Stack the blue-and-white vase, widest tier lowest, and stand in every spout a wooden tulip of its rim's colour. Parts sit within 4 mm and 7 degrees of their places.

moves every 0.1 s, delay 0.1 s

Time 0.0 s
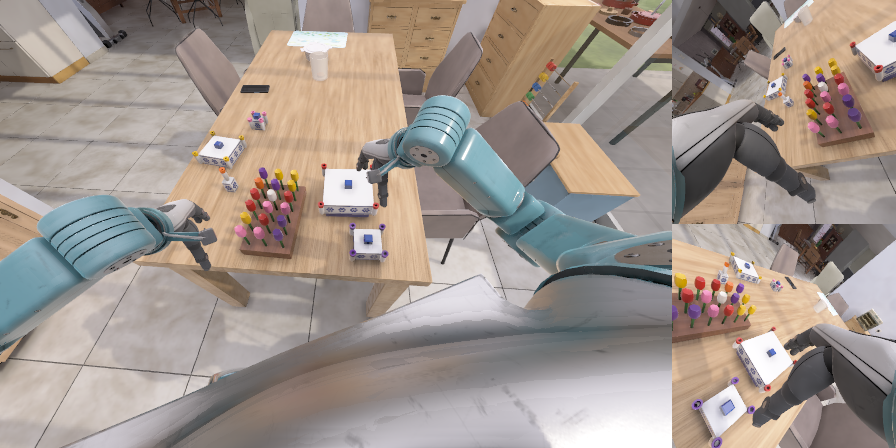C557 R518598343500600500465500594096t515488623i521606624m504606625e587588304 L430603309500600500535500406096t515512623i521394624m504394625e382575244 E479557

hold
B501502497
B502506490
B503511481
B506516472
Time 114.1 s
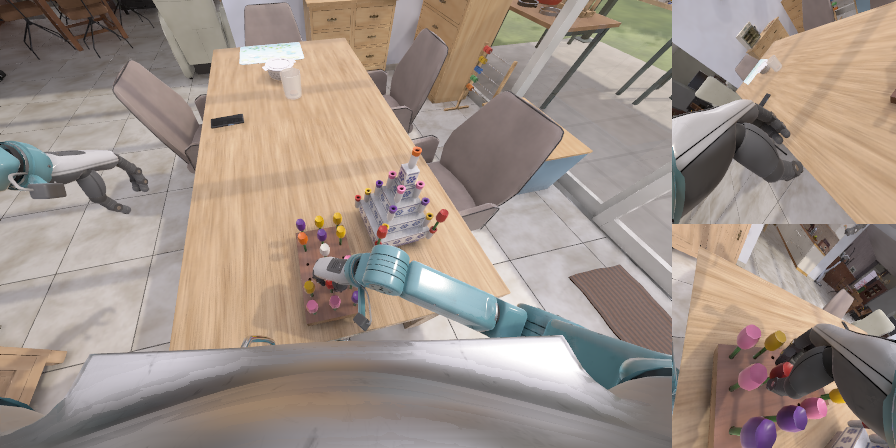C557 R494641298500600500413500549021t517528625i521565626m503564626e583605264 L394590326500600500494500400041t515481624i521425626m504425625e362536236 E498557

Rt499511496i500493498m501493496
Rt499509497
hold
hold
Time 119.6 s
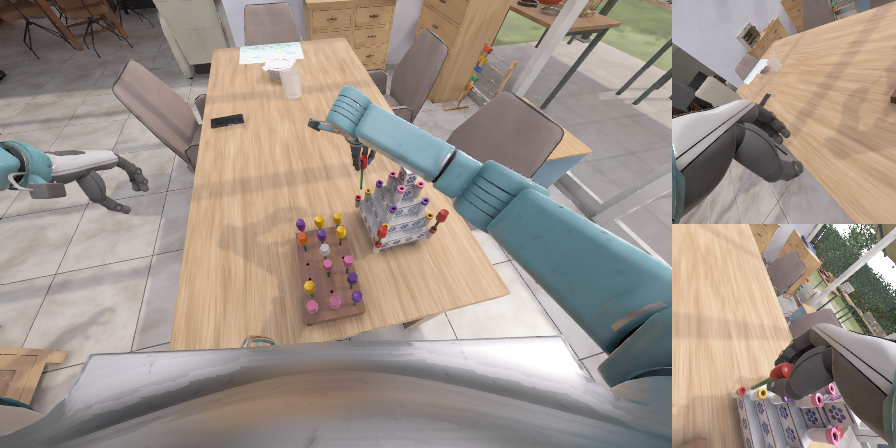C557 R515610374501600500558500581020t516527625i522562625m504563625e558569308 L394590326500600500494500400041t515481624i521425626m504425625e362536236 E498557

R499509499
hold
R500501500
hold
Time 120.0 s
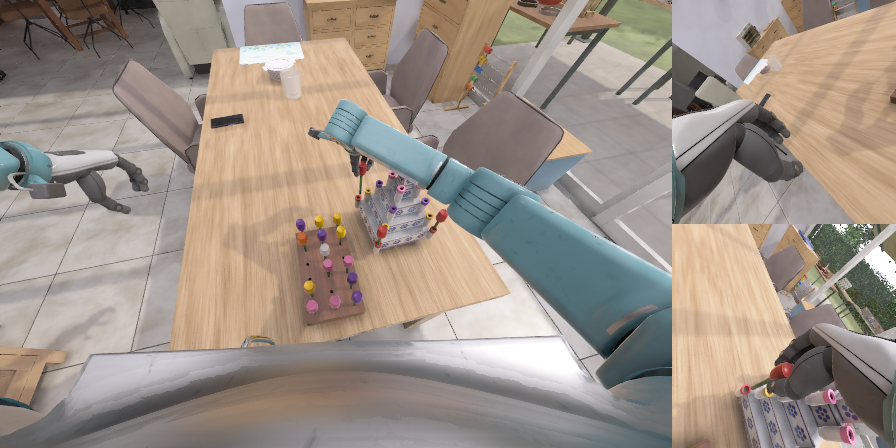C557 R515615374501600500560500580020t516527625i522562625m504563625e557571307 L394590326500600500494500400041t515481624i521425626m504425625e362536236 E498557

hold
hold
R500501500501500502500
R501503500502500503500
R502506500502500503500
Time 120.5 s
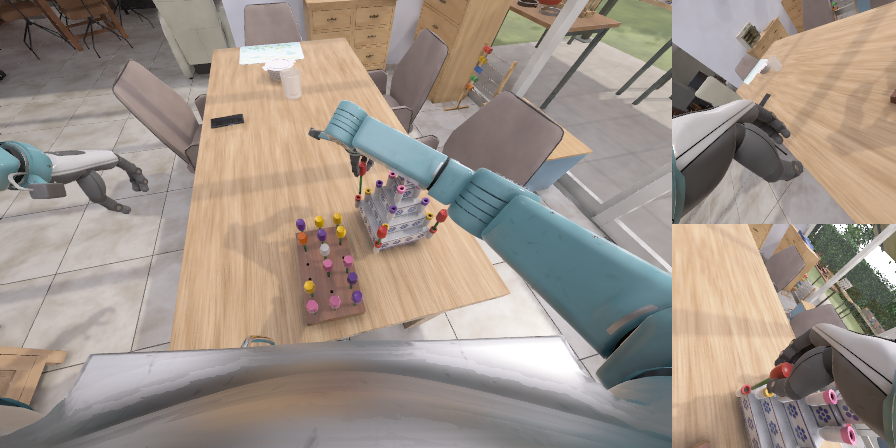C557 R515615374500600500560500580020t516527625i522562625m504563625e558572307 L394590326500600500494500400041t515481624i521425626m504425625e362536236 E498557

R501509499501499503500
R500511500e504502498
R500513500500500501500
R500517500
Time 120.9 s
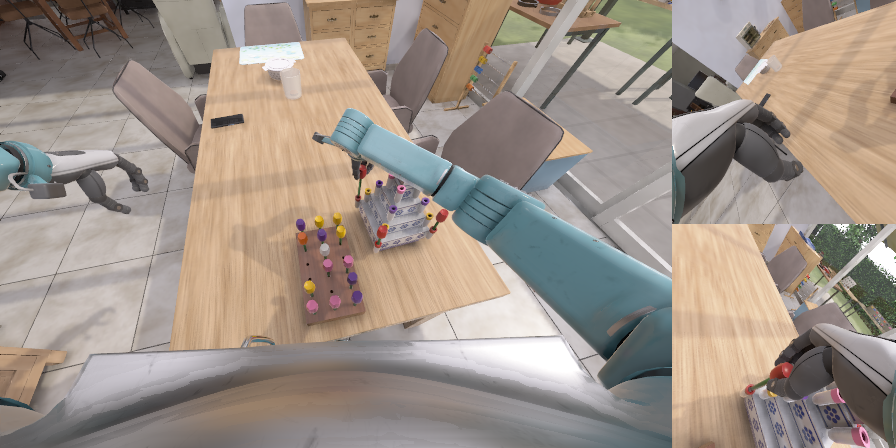C557 R515619374496600502559501581020t516527625i522562625m504563625e560574306 L394590326500600500494500400041t515481624i521425626m504425625e362536236 E498557

R500521500
R500521500
R500518500
R500512500
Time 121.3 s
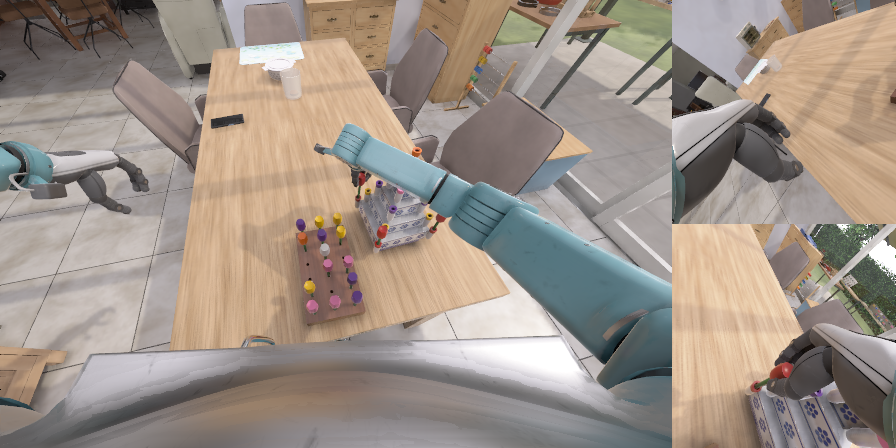C557 R516627374495600502559501581020t516527625i522562625m504563625e559576304 L394590326500600500494500400041t515481624i521425626m504425625e362536236 E498557

R500506500
hold
hold
hold
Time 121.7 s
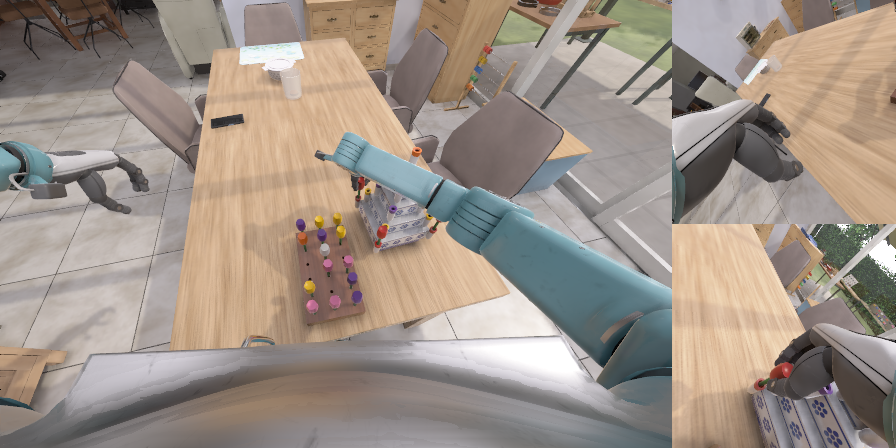C557 R516631374495600502559501581020t516527625i522562625m504563625e558578303 L394590326500600500494500400041t515481624i521425626m504425625e362536236 E498557

R500500500t499502500i500501500m500501500
R500499500t500501500i500499500m500499500
R500495500t500499500i500501500m500501500
R500488500t500499500i500501500m500501500
R500480500500499500500t500498500i500502500m500502500
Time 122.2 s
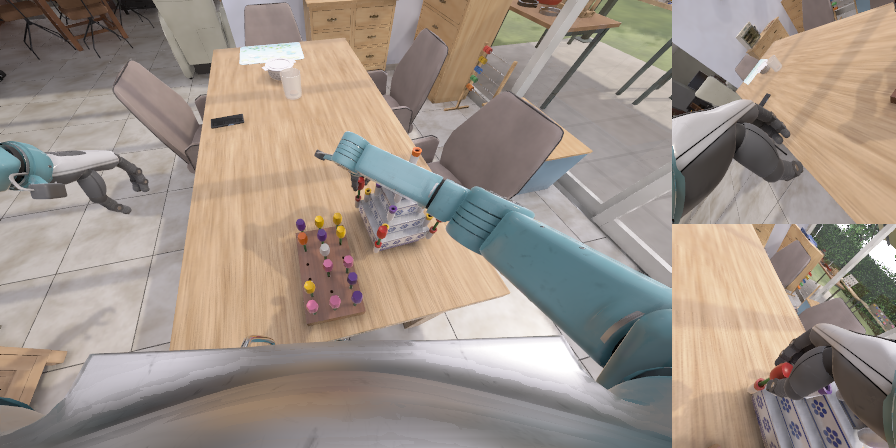C557 R516630374495600502559501581022t516526625i522563626m504564625e558578304 L394590326500600500494500400041t515481624i521425626m504425625e362536236 E498557

R499474499500496500500t500497500i500503500m500503500
R498475496500491499500t500493499i500509500m500508500
R497479493500486499500t500495499e518493503
R496483491500483500500
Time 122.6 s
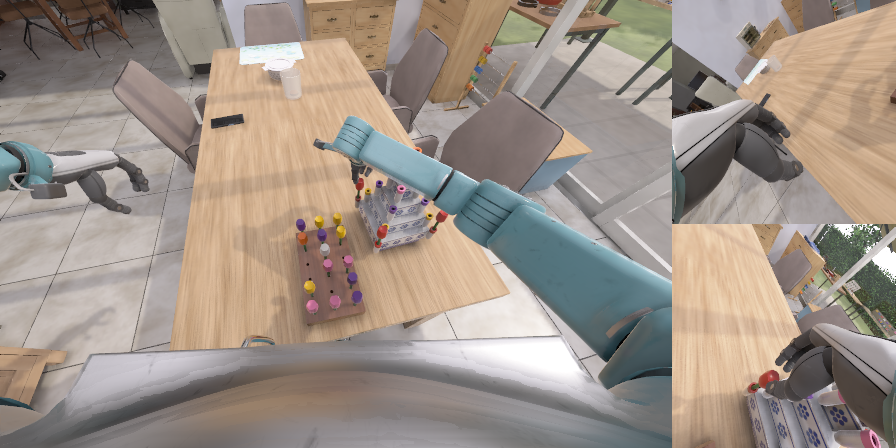C557 R515620373496600502554501584030t516523625i522567626m504568625e562575305 L394590326500600500494500400041t515481624i521425626m504425625e362536236 E498557

R494487490500482500500t499500500
R493492488500482499500
R492496487500482499500i499500500
R492499488500482500500
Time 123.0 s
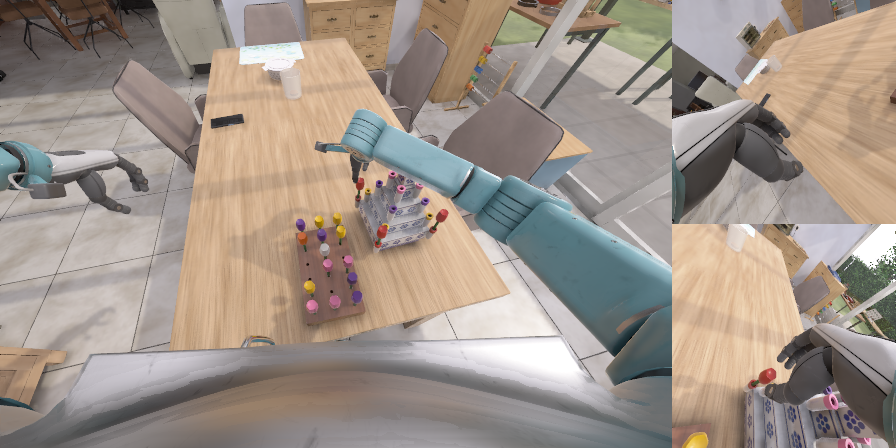C557 R513614368496600501530500595038t515520624i522573626m504573625e569573305 L394590326500600500494500400041t515481624i521425626m504425625e362536236 E498557

R492501488499481500500
R492503489500482499500
R493505489500482499500
R493506490500482500500e512498497
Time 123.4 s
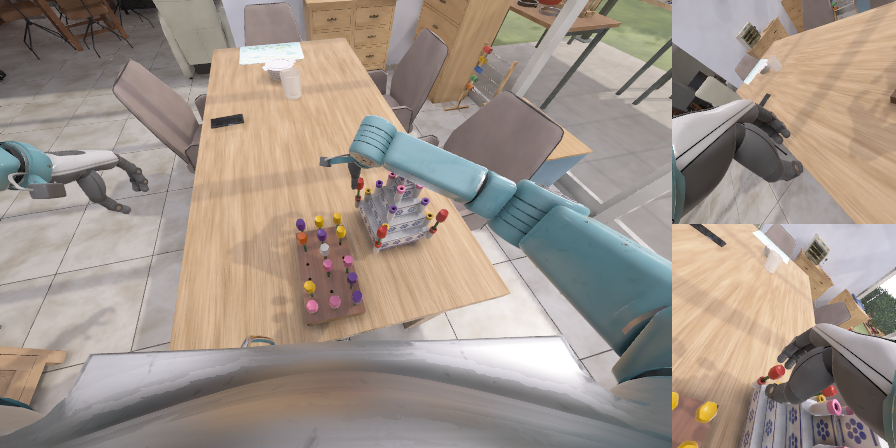C557 R509614363497600501503499600038t515520625i521573626m504573625e575574303 L394590326500600500494500400041t515481624i521425626m504425625e362536236 E498557

R493507490500482500500
R493507491500482500500
R493508491500482499500
R493508491500482500500
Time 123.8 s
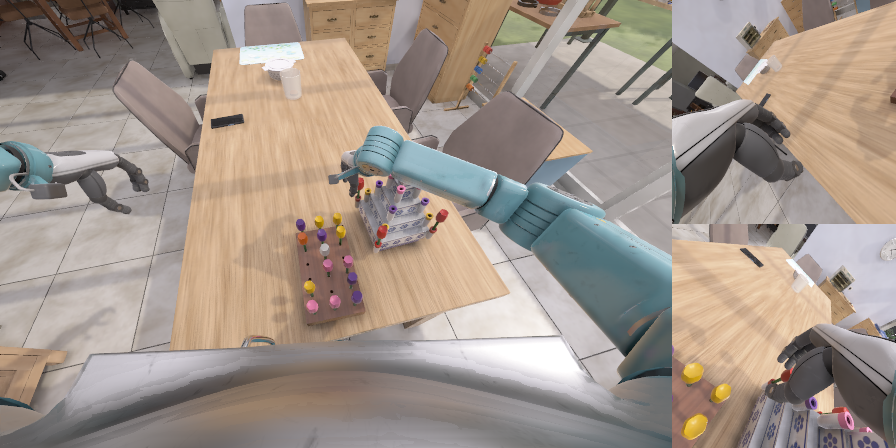C557 R506617359498600500475499597038t515520625i521573626m504573625e579574302 L394590326500600500494500400041t515481624i521425626m504425625e362536236 E498557

R493509491500482500500
R494509491500482500500
R493510491500482499500
R493510490500482499500
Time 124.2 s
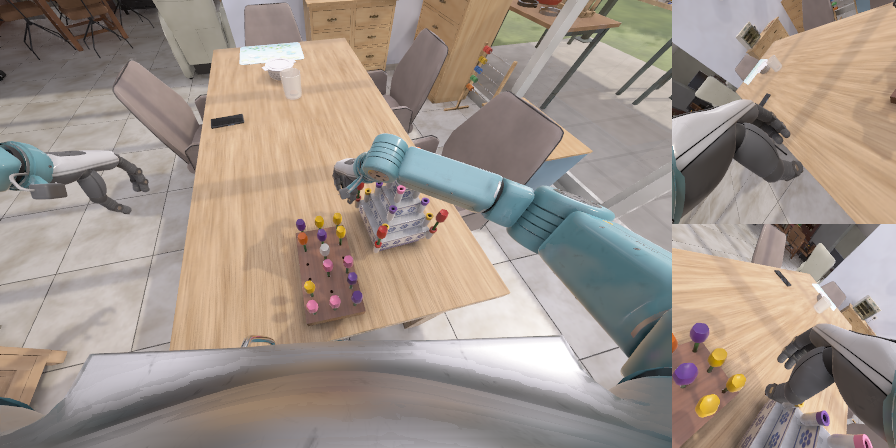C557 R503621355499600500450499587038t515520625i521573626m504573625e582574301 L394590326500600500494500400041t515481624i521425626m504425625e362536236 E498557

R493510490500482500500
R493511489499483500500
R493512489499484500500
R494511490500486500500
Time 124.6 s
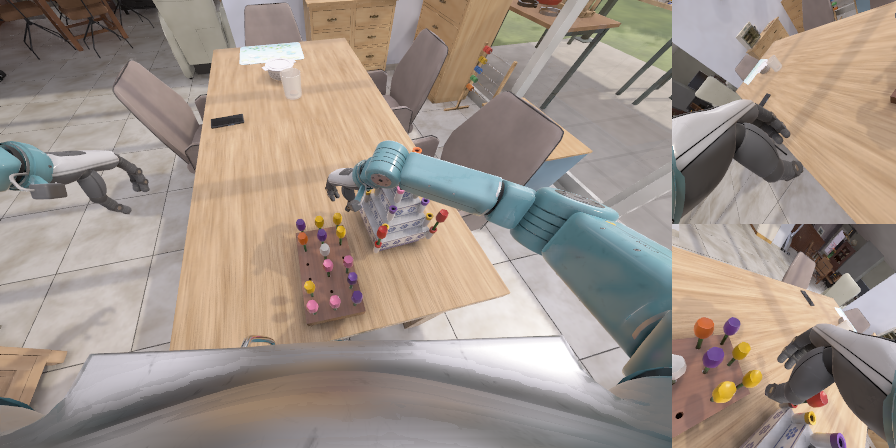C557 R500626350500600500429500570038t515520625i521573626m504573625e583574301 L394590326500600500494500400041t515481624i521425626m504425625e362536236 E498557

R496511492500490499500
R497510495500494499500
R498509498500496500500
R500506499
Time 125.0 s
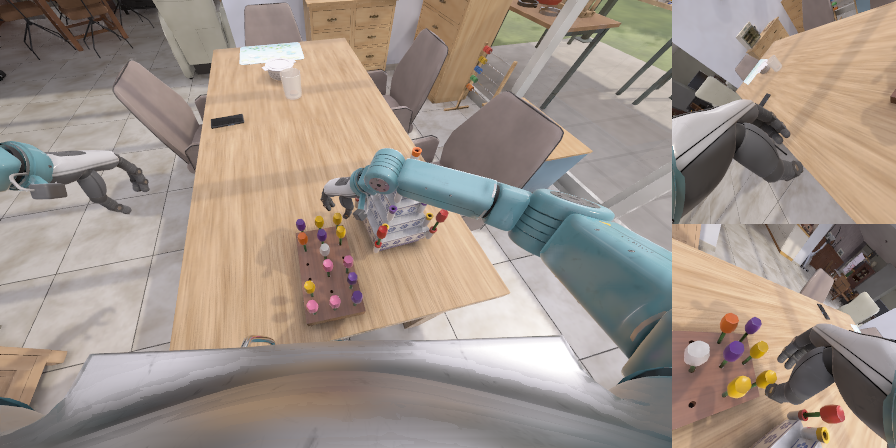C557 R498630347501600500419501558038t515520625i521573626m504573625e582575300 L394590326500600500494500400041t515481624i521425626m504425625e362536236 E498557

R500503500
hold
hold
hold
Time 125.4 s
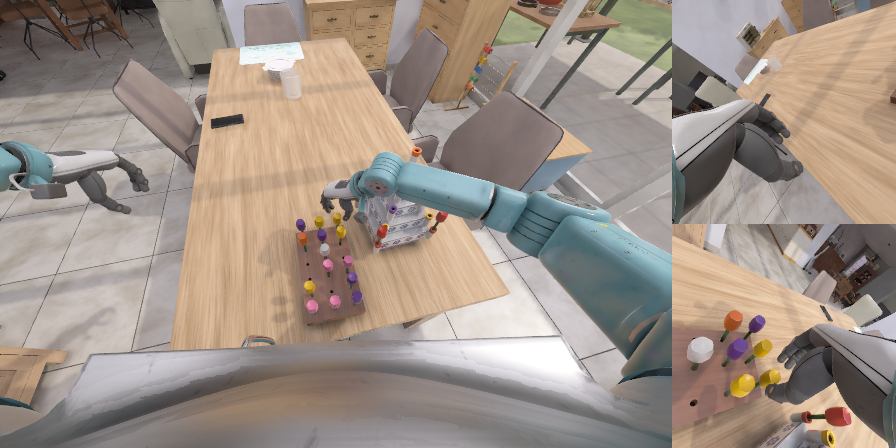C557 R498632347500600500418500557038t515520625i521573626m504573625e582576300 L394590326500600500494500400041t515481624i521425626m504425625e362536236 E498557

R500505500
R499510500e499502499
R499516500e497504499
R500518501500501500500e497506498
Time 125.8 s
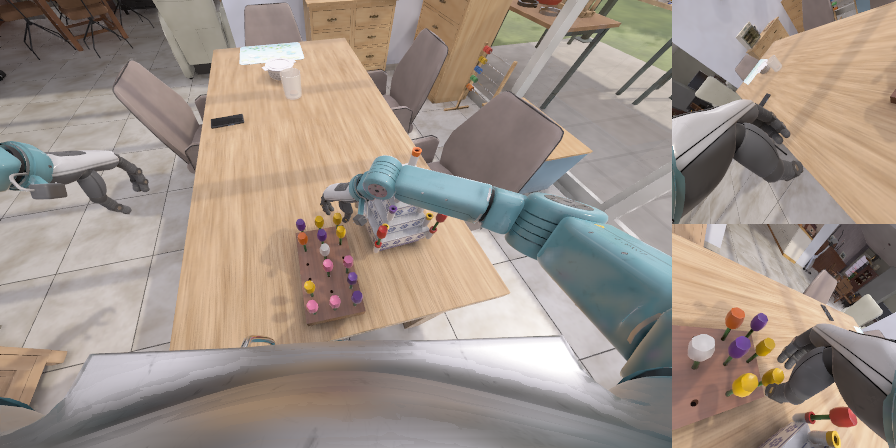C557 R498635347500600500418500557038t515520625i521573626m504573625e581576300 L394590326500600500494500400041t515481624i521425626m504425625e362536236 E498557

R500515500e497506497
R500510500e498504497
R500505500
hold
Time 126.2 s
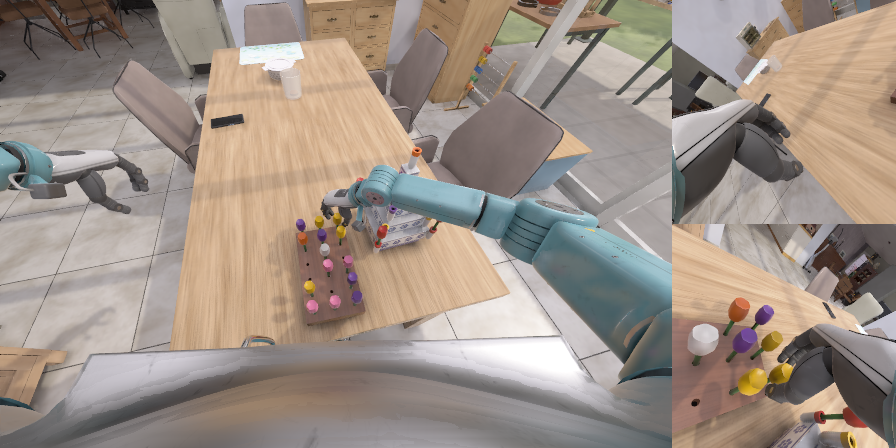C557 R498641347500600500418500557038t515520625i521573626m504573625e580579299 L394590326500600500494500400041t515481624i521425626m504425625e362536236 E498557

hold
hold
Rt501510500i500490500m500491500
hold
hold
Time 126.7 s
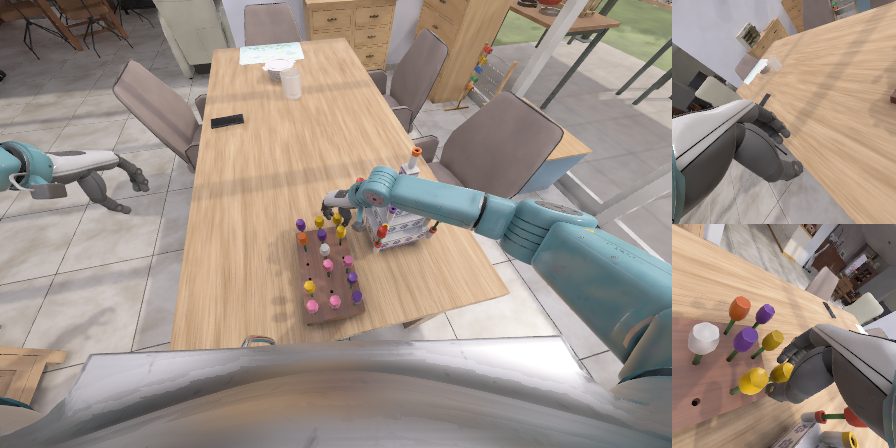C557 R498641347500600500418500557029t515524625i521569626m504569626e580579299 L394590326500600500494500400041t515481624i521425626m504425625e362536236 E498557

hold
Rt501505499i501496499m501496499
Rt501507498i501495498m501495499
Rt501509498i501494498m501494499
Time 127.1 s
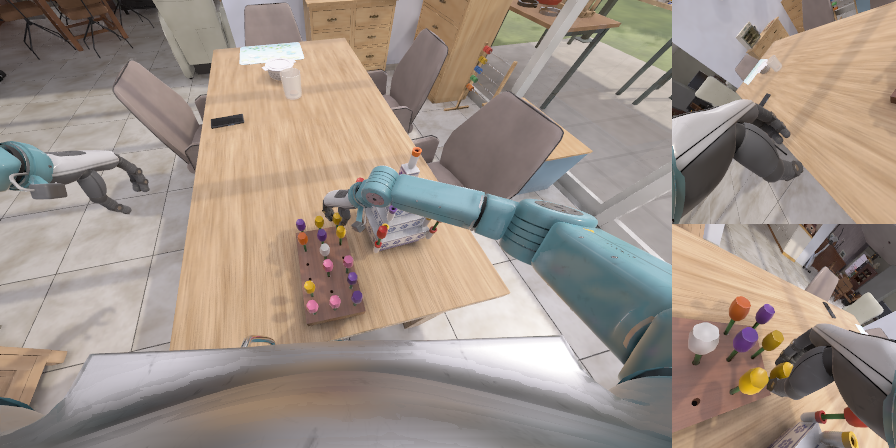C557 R498641347500600500418500557022t516528625i521564626m504565626e580579299 L394590326500600500494500400041t515481624i521425626m504425625e362536236 E498557

Rt500511497i500494498m501493498
Rt500513497i499494499
Rt500515496i498495499m500494497
hold
hold
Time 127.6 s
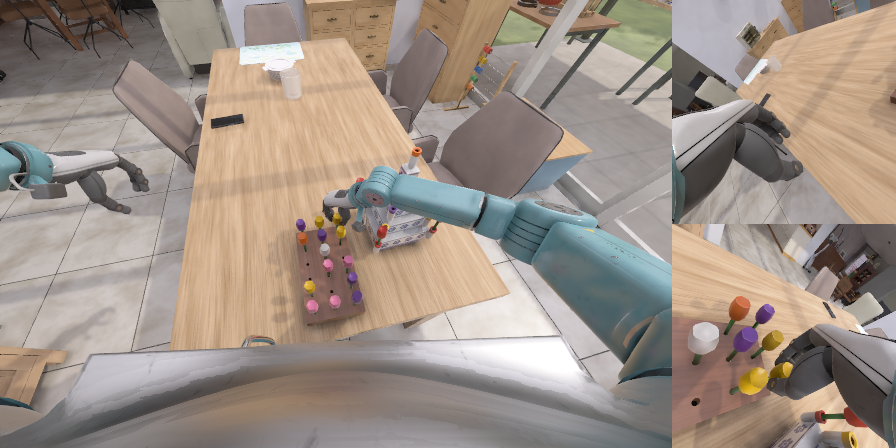C557 R498641347500600500418500557020t517528625i521563626m505564626e580579299 L394590326500600500494500400041t515481624i521425626m504425625e362536236 E498557

R500494500
R500488500t498503500i500499500m500499500
R500479501t497504499
R500470501t497505499i501498499m500499499
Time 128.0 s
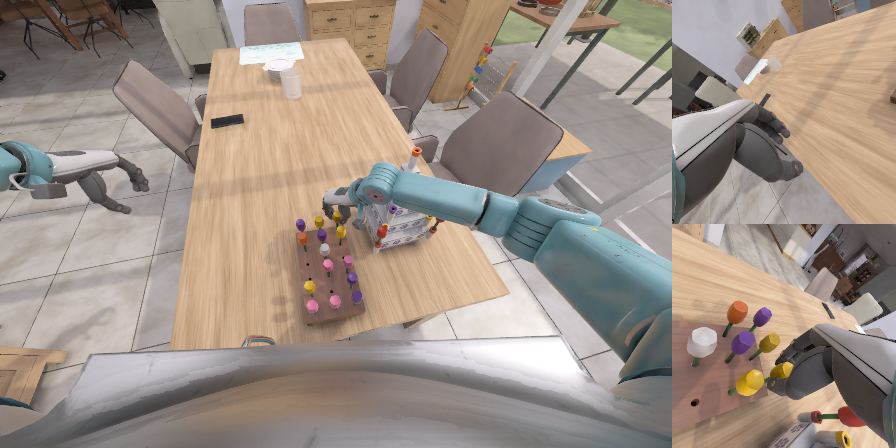C557 R498637347500600500418500557021t516528625i521564626m504564626e580578299 L394590326500600500494500400041t515481624i521425626m504425625e362536236 E498557

R502461503t498508498m500497498
R504454506t499509497i500497498m500495497
R508453512t500511497i499496498m500494497
R512454518e507473510
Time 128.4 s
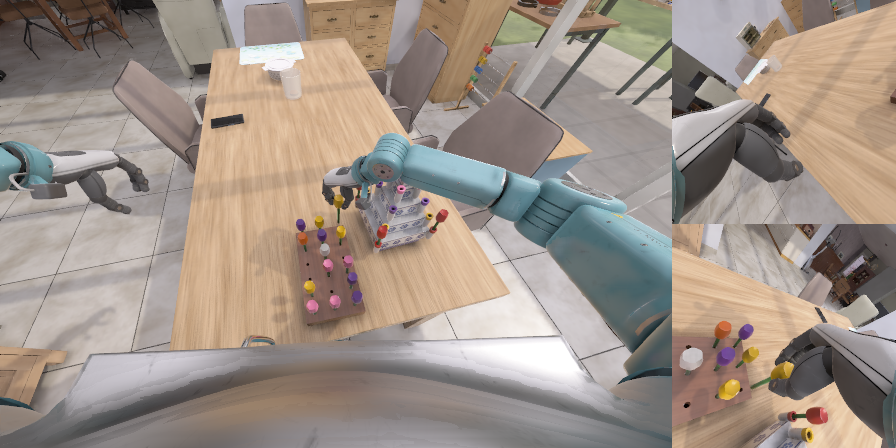C557 R499620349500600500418500557021t514529624i522564625m504565625e583571302 L394590326500600500494500400041t515481624i521425626m504425625e362536236 E498557

R517457523
R522461527t499503500i499499502m501497501
R526466528t500504500i499496501m502496501
R531469528t500505499i499494500m502494501
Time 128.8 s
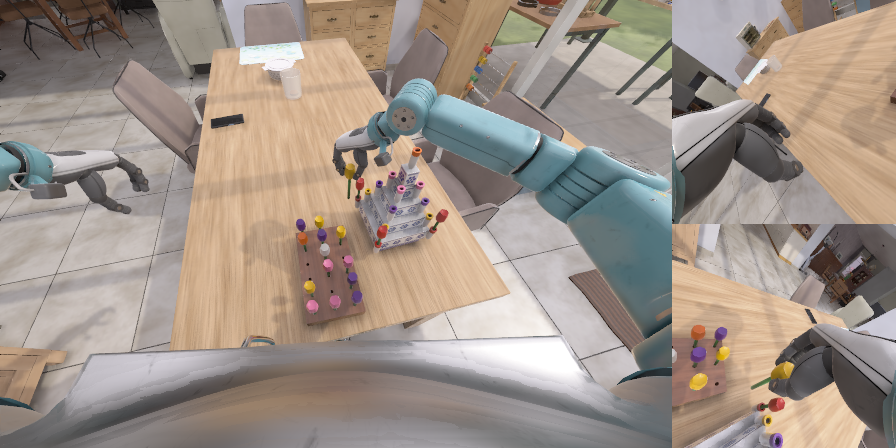C557 R507602359500600500418500557022t514528625i521565626m504565626e586561306 L394590326500600500494500400041t515481624i521425626m504425625e362536236 E498557

R536474527t501508499i500494499m501493499
R540479526t502511497i500495498m500492497
R544485523t502514496i501497498m500493496
R547491518
